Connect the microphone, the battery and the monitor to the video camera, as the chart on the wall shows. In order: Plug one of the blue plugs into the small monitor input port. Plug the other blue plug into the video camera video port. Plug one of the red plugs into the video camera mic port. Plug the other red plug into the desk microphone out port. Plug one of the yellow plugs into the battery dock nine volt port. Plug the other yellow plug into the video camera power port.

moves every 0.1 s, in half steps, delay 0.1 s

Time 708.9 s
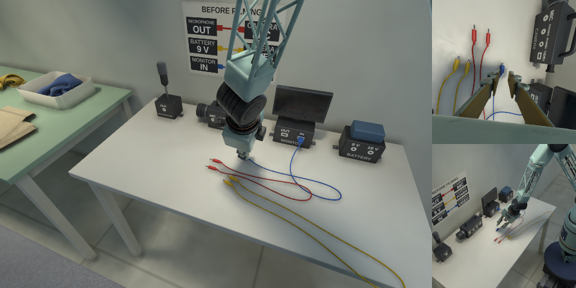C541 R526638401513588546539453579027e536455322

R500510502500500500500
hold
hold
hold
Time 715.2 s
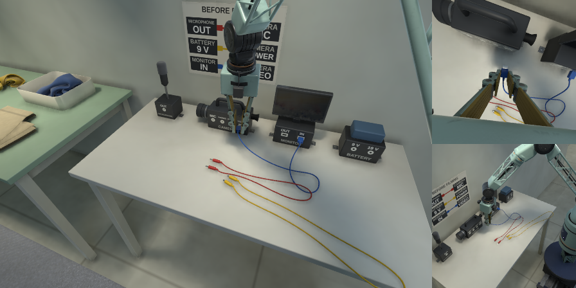C541 R521629427502600507597500475020e546464339

R509538539504510501500
R510530525
R506520516
R504510509
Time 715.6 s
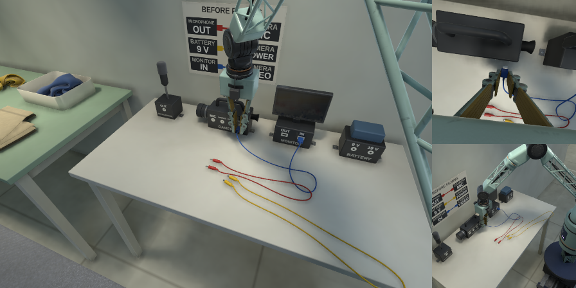C541 R522637436503600507593500463020e545472347

hold
hold
hold
hold
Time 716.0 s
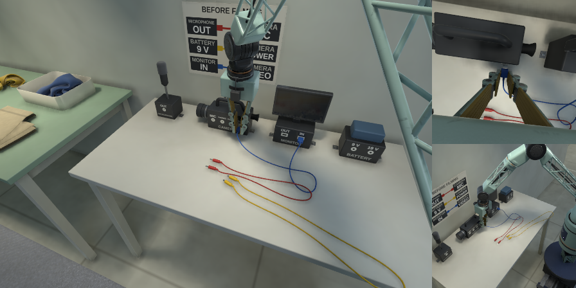C541 R522638437503600508593501464020e545472348

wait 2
R501500502
R502500507
R504502509
R504502509
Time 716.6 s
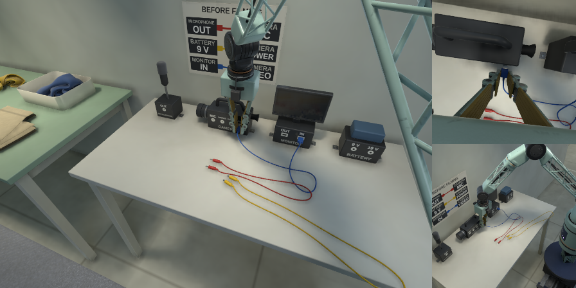C541 R523638438503600508593500464020e545473348

R504500509
R504500509
R503500511
R503500511
